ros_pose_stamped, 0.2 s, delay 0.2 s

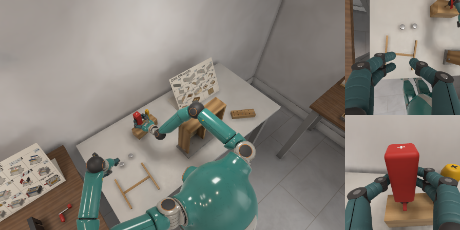R 708 21 176, 96 14 -25, 14 -99 1, 35, tips 0 -25 144, 12 27 146, -12 27 147. L 417 332 336, 28 -22 -94, 4 -97 24, 25, tips 0 22 146, 12 -20 147, -12 -20 147. Base. Camera -151 353 1403, 48 -35 -80, -61 -80 -2
right_pose: {position: {x: 0.7077, y: 0.0209, z: 0.1760}, orientation: {x: -0.789, y: -0.058, z: -0.610, w: 0.042}}
right_gripper: {position: 0.0347}
right_thumb: {thumb_x: 0.0000, thumb_y: -0.0252, thumb_z: 0.1443}
right_index: {index_x: 0.0115, index_y: 0.0266, index_z: 0.1463}
right_middle: {middle_x: -0.0115, middle_y: 0.0266, middle_z: 0.1466}
left_pose: {position: {x: 0.4169, y: 0.3325, z: 0.3361}, orientation: {x: 0.983, y: 0.037, z: 0.136, w: 0.118}}
left_gripper: {position: 0.0246}
left_thumb: {thumb_x: 0.0000, thumb_y: 0.0215, thumb_z: 0.1457}
left_index: {index_x: 0.0115, index_y: -0.0203, index_z: 0.1467}
left_middle: {middle_x: -0.0115, middle_y: -0.0201, middle_z: 0.1467}
base: {forward: 0.0000, left: 0.0000, turn_left: 0.000}

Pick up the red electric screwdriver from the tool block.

right_pose: {position: {x: 0.7086, y: 0.0210, z: 0.2376}, orientation: {x: -0.787, y: -0.059, z: -0.613, w: 0.040}}
right_gripper: {position: 0.0200}
right_thumb: {thumb_x: 0.0000, thumb_y: 0.0165, thumb_z: 0.1205}
right_index: {index_x: 0.0115, index_y: -0.0105, index_z: 0.1303}
right_middle: {middle_x: -0.0115, middle_y: -0.0104, middle_z: 0.1305}
left_pose: {position: {x: 0.4165, y: 0.3325, z: 0.3365}, orientation: {x: 0.983, y: 0.037, z: 0.136, w: 0.118}}
left_gripper: {position: 0.0247}
left_thumb: {thumb_x: 0.0000, thumb_y: 0.0219, thumb_z: 0.1461}
left_index: {index_x: 0.0115, index_y: -0.0208, index_z: 0.1468}
left_middle: {middle_x: -0.0115, middle_y: -0.0198, middle_z: 0.1466}
base: {forward: 0.0000, left: -0.0001, turn_left: 0.000}
